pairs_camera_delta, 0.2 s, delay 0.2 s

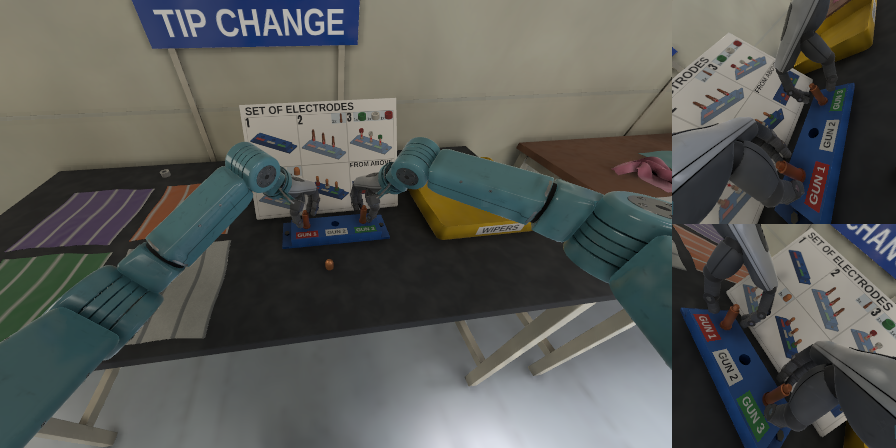R 71 -31 620, -3 70 71, -48 -63 61, 35, tips 15 22 124, 21 72 125, 4 72 125. L -76 -18 606, 1 71 70, -48 62 -62, 35, tips 15 -22 124, 21 -72 125, 4 -72 125. Base. Head -3 43. Camera 465, 0 -73 -68

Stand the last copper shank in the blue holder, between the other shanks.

R: position x=+0 y=-22 z=-20 grip=-1 thumb thumb_x=+0 thumb_y=+0 thumb_z=+0 index index_x=+0 index_y=+0 index_z=+0 middle middle_x=+0 middle_y=+0 middle_z=+0 | L: position x=+0 y=-25 z=-25 thumb thumb_x=+0 thumb_y=+0 thumb_z=+0 index index_x=+0 index_y=+0 index_z=+0 middle middle_x=+0 middle_y=-1 middle_z=+0
